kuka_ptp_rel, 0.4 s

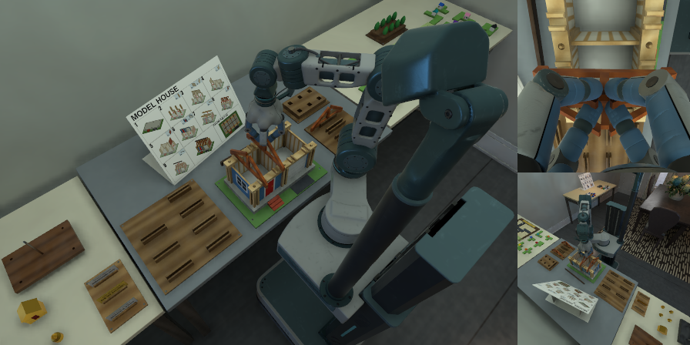R joints 50 -86 -10 115 1 75 -100, 394 35 1047, 0 -1 -100, -71 71 -1, 12, tips 0 -15 157, 15 0 157, 0 15 157, -15 0 157. Torso joints 573. Base. Camera -103 470 1819, 44 -36 -82, -64 -77 0

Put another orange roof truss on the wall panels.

PTP_REL {A1 -0.38, A2 -0.83, A3 0.33, A4 1.63, A5 0.66, A6 -2.06, A7 -0.12}
GRIP(0.1)
